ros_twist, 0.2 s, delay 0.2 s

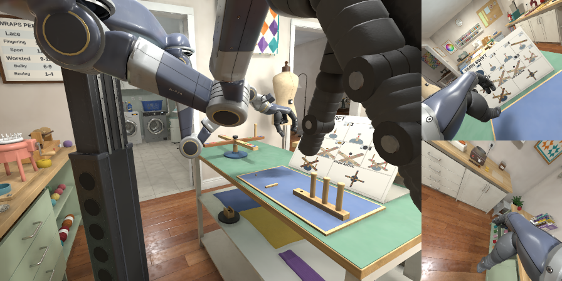R 468 -395 332, 2 1 -100, 41 -91 0, 96, tips 15 -12 123, 21 106 124, 4 106 125, -13 107 122, -28 104 102. L 490 348 219, 31 11 -94, -79 -53 -32, 40, tips 15 -19 125, 24 -74 125, 7 -75 125, -10 -40 66, -22 -39 60. Base. Camera 409 -523 375, -27 94 -22, 96 27 -4

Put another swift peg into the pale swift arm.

right_twist: {linear: {x: 0.000, y: 0.000, z: 0.000}, angular: {x: 0.00, y: 0.00, z: 0.00}}
right_gripper: {position: 0.096}
right_thumb: {thumb_x: 0.000, thumb_y: 0.000, thumb_z: 0.000}
right_index: {index_x: 0.000, index_y: 0.000, index_z: 0.000}
right_middle: {middle_x: 0.000, middle_y: 0.000, middle_z: 0.000}
right_ring: {ring_x: 0.000, ring_y: 0.000, ring_z: 0.000}
right_little: {little_x: 0.000, little_y: 0.000, little_z: 0.000}
left_twist: {linear: {x: 0.096, y: -0.267, z: -0.049}, angular: {x: -0.07, y: -0.02, z: -0.44}}
left_gripper: {position: 0.039}
left_thumb: {thumb_x: 0.000, thumb_y: 0.000, thumb_z: 0.000}
left_index: {index_x: 0.000, index_y: 0.000, index_z: 0.000}
left_middle: {middle_x: 0.000, middle_y: 0.000, middle_z: 0.000}
left_ring: {ring_x: 0.000, ring_y: 0.000, ring_z: 0.000}
left_little: {little_x: 0.000, little_y: 0.000, little_z: 0.000}
cmd_vel: {linear: {x: 0.000, y: 0.000}, angular: {z: 0.00}}
